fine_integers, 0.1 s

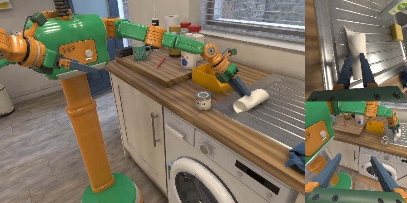R 313 -42 256, -31 80 -51, 95 31 -10, 80. L 517 499 50, 50 44 -75, 85 -10 51, 20. Camera 917 -198 457, -73 47 -50, 57 82 -7
31336,-4198,25637,-13290,-17256,-6394,8000,51679,49871,4991,20056,20741,10945,1962

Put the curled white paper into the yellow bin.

31328,-4197,25640,-13286,-17260,-6408,8000,51492,49965,5104,19992,20858,10939,962
